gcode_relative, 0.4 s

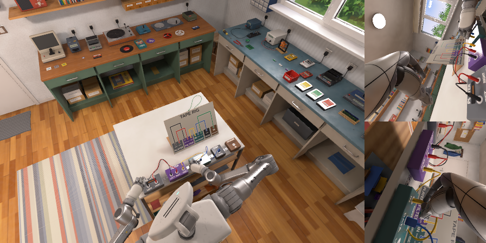R 474 -323 68, 74 -46 -49, 52 85 1, 0, tips 18 43 122, 19 59 123, 7 47 70, -11 45 62. L 482 83 182, 73 -32 -60, -18 76 -63, 14, tips 16 -29 122, 17 -73 124, 7 -47 80, -11 -44 71. Base. Camera -66 70 1408, 53 -29 -79, -50 -87 -2

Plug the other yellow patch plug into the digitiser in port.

T1 G91 G1 X0.1 Y-0.1 Z-3.1 A0.0 B0.0 C0.0 S0.4
T1 M100 (middle) 0.0 1.0 -0.9
T2 G91 G1 X0.2 Y0.3 Z0.2
